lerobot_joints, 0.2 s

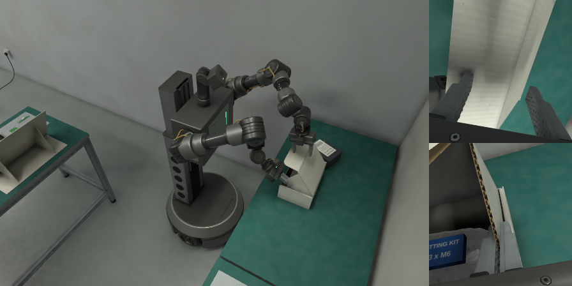R joints 125 -9 -133 126 -77 -42 52, 571 -95 879, 88 -3 -48, -4 -100 -1, 2. L joints 133 -6 -119 71 -70 42 76, 577 8 1007, 17 0 -98, 98 -1 17, 66. Torso joints 547. Base. Camera 710 -1060 2097, -35 61 -71, 88 47 -3
{"right_j1.pos": 124.5, "right_j2.pos": -8.8, "right_j3.pos": -132.8, "right_j4.pos": 126.4, "right_j5.pos": -76.7, "right_j6.pos": -42.4, "right_j7.pos": 52.4, "right_grip.pos": 2, "left_j1.pos": 133.2, "left_j2.pos": -6.5, "left_j3.pos": -118.9, "left_j4.pos": 71.1, "left_j5.pos": -69.5, "left_j6.pos": 41.7, "left_j7.pos": 76.4, "left_grip.pos": 60, "t1.pos": 547.4, "forward.pos": 0.0, "left.pos": 0.0, "turn_left.pos": 0.0}

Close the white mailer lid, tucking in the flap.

{"right_j1.pos": 124.7, "right_j2.pos": -8.5, "right_j3.pos": -132.5, "right_j4.pos": 126.3, "right_j5.pos": -76.5, "right_j6.pos": -42.0, "right_j7.pos": 51.7, "right_grip.pos": 1, "left_j1.pos": 128.8, "left_j2.pos": -7.2, "left_j3.pos": -120.3, "left_j4.pos": 69.6, "left_j5.pos": -68.8, "left_j6.pos": 41.7, "left_j7.pos": 75.1, "left_grip.pos": 60, "t1.pos": 547.5, "forward.pos": 0.1, "left.pos": 0.0, "turn_left.pos": 0.0}
